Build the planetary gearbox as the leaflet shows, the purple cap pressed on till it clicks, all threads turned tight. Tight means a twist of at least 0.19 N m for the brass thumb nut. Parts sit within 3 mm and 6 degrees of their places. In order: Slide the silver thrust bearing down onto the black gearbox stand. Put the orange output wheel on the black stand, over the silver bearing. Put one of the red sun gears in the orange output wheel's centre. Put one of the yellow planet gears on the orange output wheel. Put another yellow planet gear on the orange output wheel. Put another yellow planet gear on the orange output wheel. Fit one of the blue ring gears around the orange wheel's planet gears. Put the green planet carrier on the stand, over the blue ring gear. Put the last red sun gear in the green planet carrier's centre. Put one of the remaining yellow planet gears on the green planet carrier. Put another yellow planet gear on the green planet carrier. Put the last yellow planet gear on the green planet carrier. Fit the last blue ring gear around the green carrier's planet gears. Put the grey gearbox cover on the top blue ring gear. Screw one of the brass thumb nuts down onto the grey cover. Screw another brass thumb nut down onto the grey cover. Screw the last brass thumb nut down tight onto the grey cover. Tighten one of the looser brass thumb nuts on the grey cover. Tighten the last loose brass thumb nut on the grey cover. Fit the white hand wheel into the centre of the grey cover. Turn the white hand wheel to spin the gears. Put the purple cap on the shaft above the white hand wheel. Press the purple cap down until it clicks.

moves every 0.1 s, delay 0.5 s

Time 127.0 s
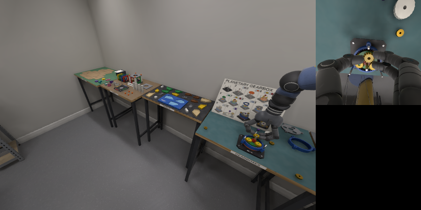C534 R653637368500600500580500440020t500477659i515520660m485520660e673486280

R499504498
R499504498
R499504498
R499504499
R499502499
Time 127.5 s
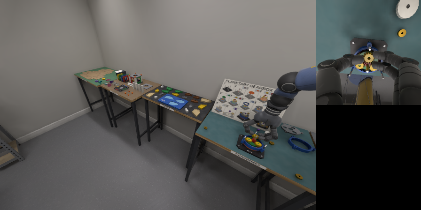C534 R652638369499600498581500441020t500477659i515520660m485520660e673487282

hold
hold
Rt500502499i500498500
Rt500501500i500499500m500499500
Rt500499500i500501500m500501500
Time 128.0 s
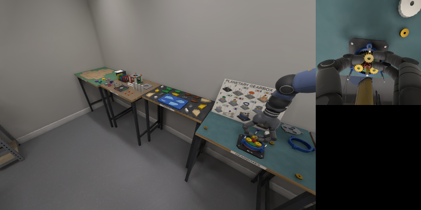C534 R652642369499600498581500441020t500477659i515520660m485520660e673489284

Rt500498500i500503500m500503500
Rt500496500i500504500m500504500
Ri500504500m500504500
hold
hold
R500497499i500501500
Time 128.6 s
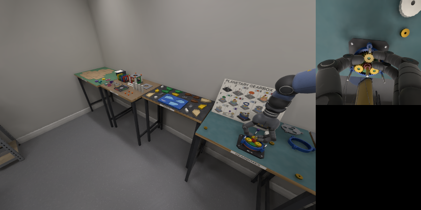C534 R652642369499600498581500441020t500477659i515520660m485520660e673490284

R500490499
R499482499
R499475499
R499472499
R499474499
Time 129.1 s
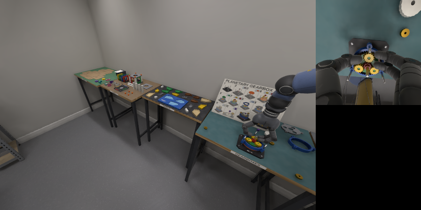C534 R652642369499600498581500441029t500473659i515524660m485525660e673490284

R499479499
R500487500
R500495499
hold
hold
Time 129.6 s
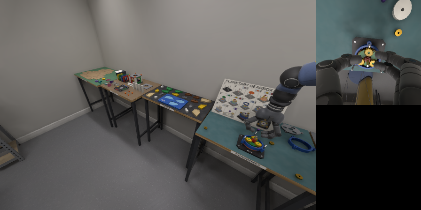C534 R652631369499600498581500441029t500473659i515525660m485525660e671484280

hold
Rt500493507i500508507m500508507
Rt500473518i500528517m500528517
Rt500455520i500551519m500551519
Rt500450511i500555510m500555510
Rt500465502i500538501m500538501
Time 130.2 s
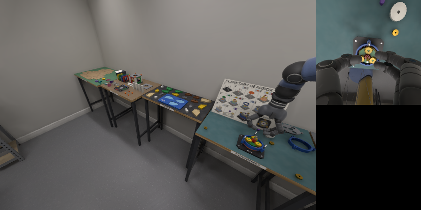C534 R653627369499600498581500441029t500473659i515525660m485525660e670481278

Rt500477497i500518497m500519497
hold
hold
R510497498501497500500t500504499i500496500m500496500
R523495498501494500500t500512500i500488500m500488500
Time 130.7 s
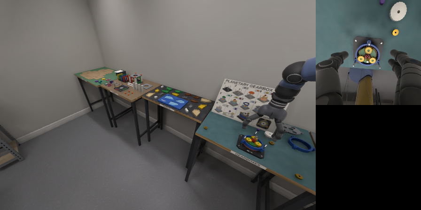C534 R653627369499600498581500441133t500424680i515580680m485579680e670481278

R535493497500492500500i500488500m500488500
R543493496500490500500t500510500i500489500m500489500
R549495495501488500500t500508500i500489500m500489500
R552498495501487499500t500507500i500489500m500489500
R552505495501487499500t500506500i500490500m500489500
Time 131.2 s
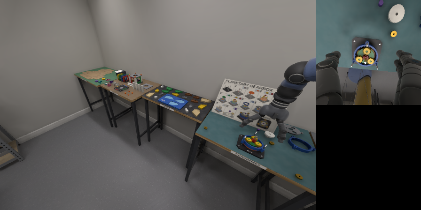C534 R656627368499600498582500443152t500411677i515587678m485588678e670481277

R551512496501488499500t500506500i500496500m500496500
R551516495501488499500t500507500i500497500m500497500
R550516495501488499500t500498500
R548516495501488499500t500504500i500492500m500492500
R547516495501489498500t500503499i500499500m500499500
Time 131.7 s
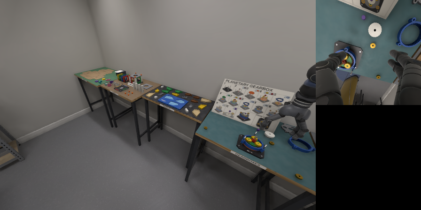C534 R682625367499600499593501462119t500426677i515568678m485568678e669479274

R541514496501490498500t500506500i500497500m500497500
R534511497501492499500t500502500i500503500m500503500
R525510497501494499500
R515510497501496499500e502512514
R507505498
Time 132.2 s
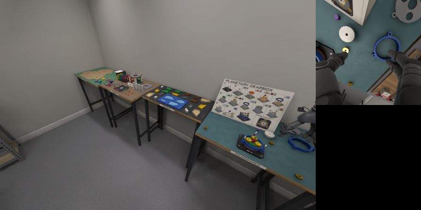C534 R710635365499600500599501485107t500432677i515561678m485561678e672484278

hold
hold
R499498499500500500500
hold
hold
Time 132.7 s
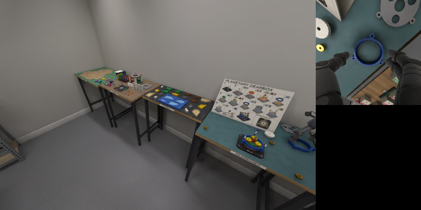C534 R724642364499600500600501497105t500435677i515563678m485563678e673490283

R499504499
R499510499
R499515499
R499515499
R499509498
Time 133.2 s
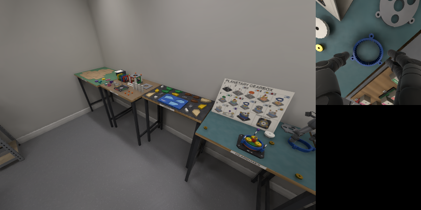C534 R725642364500600500600500497106t500435677i515563678m485563678e673490284

hold
hold
hold
Rt500505500i500496500m500497500
Rm500496500
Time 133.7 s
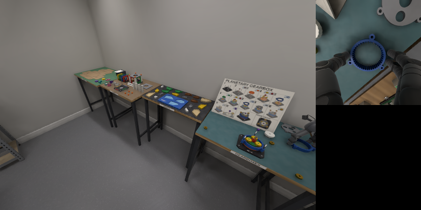C534 R725649364499600500600501497106t500435677i515563678m485563678e675494285

Ri500496500
Ri500496500m500496500
Rt500502500i500495500m500496500
Rm500496500
Rt500498500i500495500m500496500
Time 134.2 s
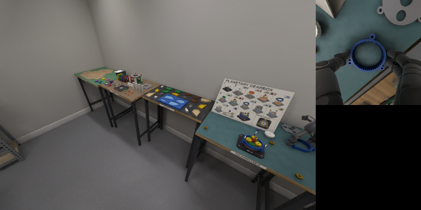C534 R725649364500600500600500497102t500437677i515561678m485562678e675494285

Rt500500499i500499500m500500499
Rt500504500i500498500m500498500
Rt500509500i500497500m500497500
Rt500509500i500495500m500495500
R499495499m500494500
R498492499t500508500i500493500m500492500
R492487499500501500500t500508500
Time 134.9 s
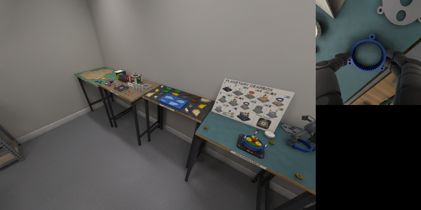C534 R725649364500600500600500497095t500438677i515556678m485557678e675494285

R482483499500503500500
R470480499500505500500
R461478499500507500500
R455478499500509500500
R451478499500510500500
R449478499499510500500
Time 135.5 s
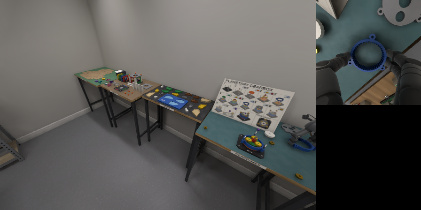C534 R723646364500600500600500497093t500441677i515556678m485556678e674492285

R449479499499510501500
R449479499500510501500
R449479499500509501500
R450479498499509501500
R450481499500510501500
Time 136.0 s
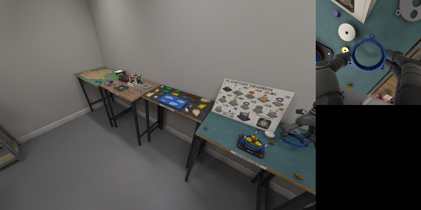C534 R702636364501600501598499482093t500441677i515556678m485556678e670481278

R450487499500510501500
R451494499499509501500
R456500499499508501500
R464504499500507501500
R480509499
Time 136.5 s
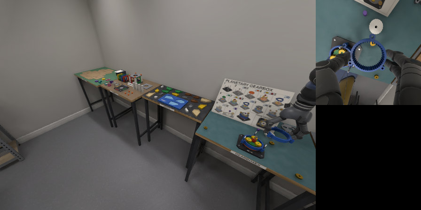C534 R675625363501600500593499464093t500441677i515556678m485556678e665473272

R492513499500501501500
R498510499
hold
hold
R499497498
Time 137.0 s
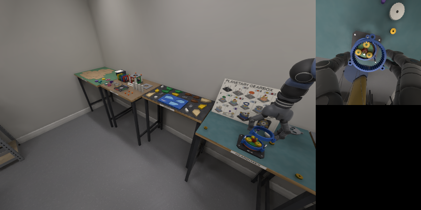C534 R651623363501600500586499449093t500441677i515556678m485556678e665473273

hold
hold
R499501500501501500500
R499503500
R499504499
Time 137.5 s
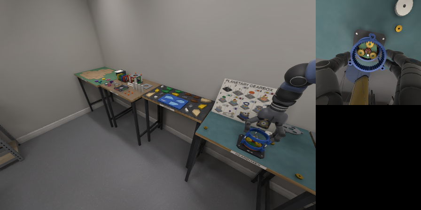C534 R648627363500600500585500448093t500441677i515556678m485556678e666475275

R499504499
R499507499
R499510499
R499510499
R499509499
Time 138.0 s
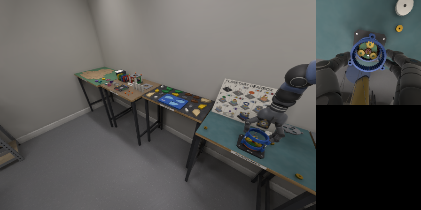C534 R648628364500600501585501447093t500441677i515556678m485556678e667476275

R499507499
R499506499
R499506499
R499505499
R499502499
